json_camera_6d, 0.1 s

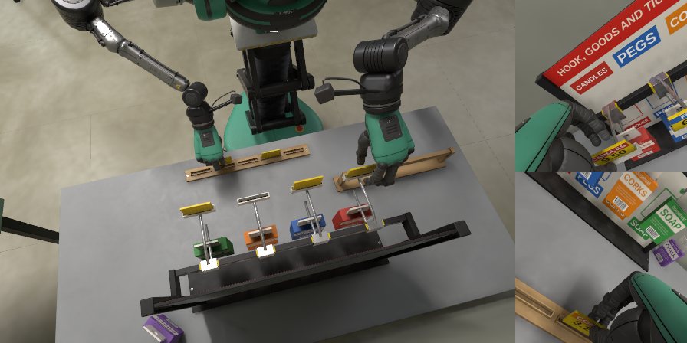R -116 -32 879, 3 38 93, 22 90 -37, 0, tips 14 37 124, 24 50 126, 6 51 125, -10 43 56, -22 42 51. L 221 -5 587, 3 44 90, -33 -84 43, 27, tips 15 -26 124, 23 -68 126, 6 -69 125, -10 -40 66, -21 -39 60. Base. Camera 1605, -3 -39 -92
{"right": {"position": [-0.116, -0.032, 0.879], "rotation": [0.976, -0.211, 0.059, 0.218, 0.902, -0.374], "gripper": 0.000, "thumb": [0.014, 0.037, 0.124], "index": [0.024, 0.050, 0.126], "middle": [0.006, 0.051, 0.125], "ring": [-0.010, 0.043, 0.056], "little": [-0.022, 0.042, 0.051]}, "left": {"position": [0.221, -0.005, 0.587], "rotation": [-0.942, 0.312, -0.120, -0.333, -0.840, 0.428], "gripper": 0.027, "thumb": [0.015, -0.026, 0.124], "index": [0.023, -0.068, 0.126], "middle": [0.006, -0.069, 0.125], "ring": [-0.010, -0.040, 0.066], "little": [-0.021, -0.039, 0.060]}, "base": [0.000, 0.000, 0.000]}

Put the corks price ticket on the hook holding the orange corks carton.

{"right": {"position": [-0.108, -0.035, 0.830], "rotation": [0.975, -0.213, 0.060, 0.220, 0.902, -0.372], "gripper": 0.000, "thumb": [0.016, 0.054, 0.118], "index": [0.021, 0.041, 0.122], "middle": [0.006, 0.043, 0.121], "ring": [-0.010, 0.043, 0.056], "little": [-0.022, 0.042, 0.051]}, "left": {"position": [0.220, -0.020, 0.562], "rotation": [-0.942, 0.312, -0.120, -0.333, -0.840, 0.429], "gripper": 0.044, "thumb": [0.015, -0.017, 0.124], "index": [0.023, -0.077, 0.126], "middle": [0.006, -0.077, 0.125], "ring": [-0.010, -0.040, 0.066], "little": [-0.021, -0.039, 0.060]}, "base": [0.000, 0.000, 0.000]}
